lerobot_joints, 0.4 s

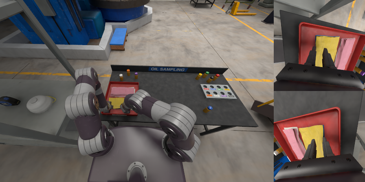R joints -52 31 67 62 -75 19 33, 376 102 73, 40 1 -91, -91 -1 -40, 24. L joints 16 40 41 112 0 -39 -107, 374 281 72, 40 11 -91, 92 -4 40, 24. Torso joints 814. Base. Camera 14 5 879, 57 3 -82, 5 -100 0
{"right_j1.pos": -51.8, "right_j2.pos": 31.0, "right_j3.pos": 66.6, "right_j4.pos": 61.5, "right_j5.pos": -75.3, "right_j6.pos": 18.6, "right_j7.pos": 33.2, "right_grip.pos": 26, "left_j1.pos": 16.4, "left_j2.pos": 40.5, "left_j3.pos": 41.3, "left_j4.pos": 112.3, "left_j5.pos": -0.2, "left_j6.pos": -38.7, "left_j7.pos": -107.3, "left_grip.pos": 26, "t1.pos": 814.3, "forward.pos": 0.0, "left.pos": 0.0, "turn_left.pos": 0.0}

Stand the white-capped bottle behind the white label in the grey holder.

{"right_j1.pos": -50.5, "right_j2.pos": 31.3, "right_j3.pos": 55.8, "right_j4.pos": 72.1, "right_j5.pos": -66.0, "right_j6.pos": 16.7, "right_j7.pos": 23.2, "right_grip.pos": 26, "left_j1.pos": 16.5, "left_j2.pos": 35.9, "left_j3.pos": 37.9, "left_j4.pos": 115.4, "left_j5.pos": -0.3, "left_j6.pos": -29.9, "left_j7.pos": -107.2, "left_grip.pos": 26, "t1.pos": 814.1, "forward.pos": 0.1, "left.pos": -0.2, "turn_left.pos": 0.0}
